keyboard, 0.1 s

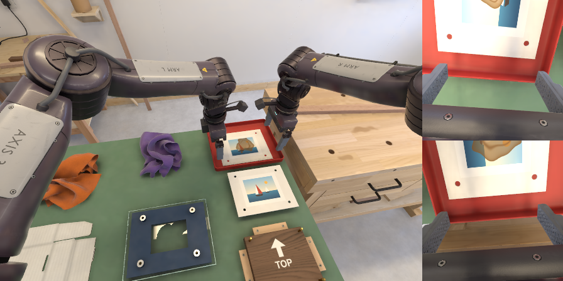R 225 541 477, -5 100 -1, -17 0 99, 110. L 18 541 439, 5 100 1, 17 0 -99, 110. Base. Head 2 50. Camera 602, 0 77 64, 100 0 0

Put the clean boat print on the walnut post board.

R> d5 r7 s21 j1 L> d4 r7 s21 l1
